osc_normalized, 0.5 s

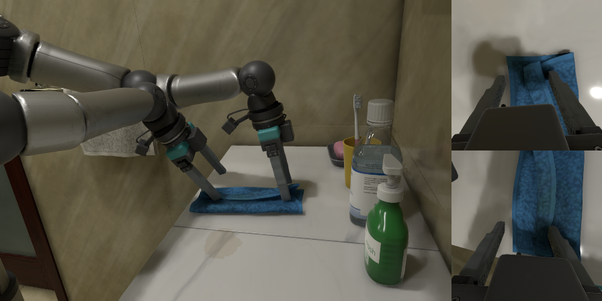R 418 270 40, 39 35 -85, 7 -93 -35, 62. L 561 290 27, 22 1 -98, 6 -100 1, 62. Camera 635 -324 349, -29 89 -36, 96 27 -9

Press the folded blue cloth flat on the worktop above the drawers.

[-0.125, 0.151, 0.124, 0.037, 0.011, 0.001, -0.55, 0.050, 0.190, 0.113, 0.000, 0.000, 0.000, -0.55]
